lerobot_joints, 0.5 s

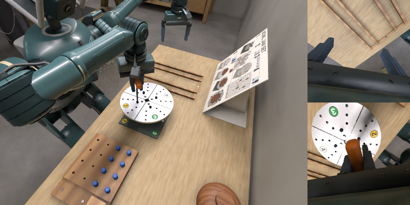R joints 124 21 -95 101 -58 92 -52, 372 -31 190, 0 1 -100, -76 -65 -1, 17. L joints 149 65 -125 105 -63 104 158, 380 349 204, 0 1 -100, -84 -54 -1, 106. Torso joints 256. Base. Camera 592 -429 617, -24 62 -75, 91 41 5
{"right_j1.pos": 124.1, "right_j2.pos": 21.3, "right_j3.pos": -94.6, "right_j4.pos": 100.7, "right_j5.pos": -57.5, "right_j6.pos": 91.6, "right_j7.pos": -51.8, "right_grip.pos": 16, "left_j1.pos": 149.0, "left_j2.pos": 64.8, "left_j3.pos": -124.8, "left_j4.pos": 104.9, "left_j5.pos": -63.5, "left_j6.pos": 103.9, "left_j7.pos": 158.3, "left_grip.pos": 97, "t1.pos": 256.3, "forward.pos": 0.0, "left.pos": 0.0, "turn_left.pos": 0.0}

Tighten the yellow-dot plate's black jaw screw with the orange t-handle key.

{"right_j1.pos": 133.4, "right_j2.pos": 19.9, "right_j3.pos": -105.4, "right_j4.pos": 101.4, "right_j5.pos": -50.3, "right_j6.pos": 84.0, "right_j7.pos": 6.9, "right_grip.pos": 0, "left_j1.pos": 149.0, "left_j2.pos": 64.9, "left_j3.pos": -124.9, "left_j4.pos": 105.0, "left_j5.pos": -63.6, "left_j6.pos": 103.8, "left_j7.pos": 158.3, "left_grip.pos": 97, "t1.pos": 257.0, "forward.pos": 0.0, "left.pos": 0.0, "turn_left.pos": 0.0}
